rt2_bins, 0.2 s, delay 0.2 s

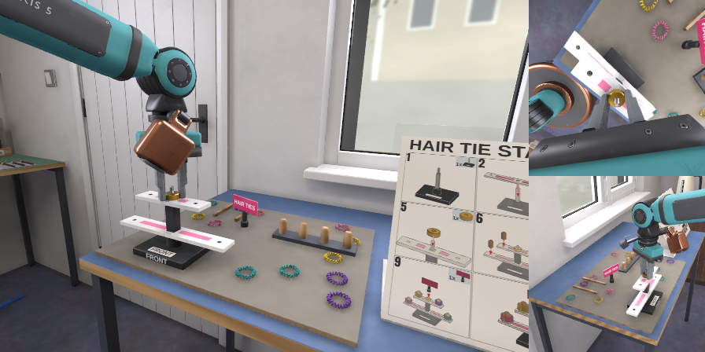R 545 -176 896, 0 0 -100, 81 -59 0, 27. Camera 124 -531 1059, 91 35 -23, 36 -93 3

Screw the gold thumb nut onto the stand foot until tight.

0 128 128 128 128 128 127 255
